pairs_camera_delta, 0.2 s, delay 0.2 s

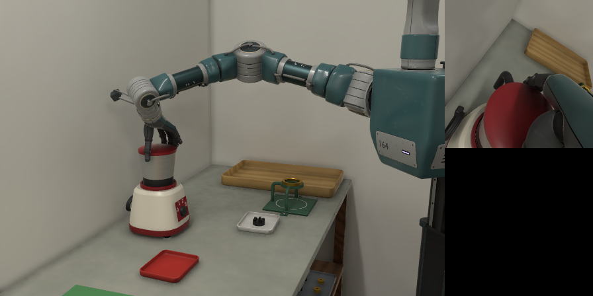R -202 14 1405, -12 95 30, 43 -22 88, 96, tips 2 -7 122, 22 118 118, 3 114 121, -17 108 118, -30 118 91. Base. Camera 579, 0 -97 -23

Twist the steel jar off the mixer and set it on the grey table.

position x=+2 y=+3 z=-4 rotation rx=-0.6 ry=-21.3 rz=-5.2 grip=-3 thumb thumb_x=-3 thumb_y=+33 thumb_z=+2 index index_x=-1 index_y=-14 index_z=+5 middle middle_x=+1 middle_y=-13 middle_z=+2 ring ring_x=+1 ring_y=-13 ring_z=+3 little little_x=+0 little_y=+2 little_z=-3 | base forward=+0 left=+0 turn_left=+0.0
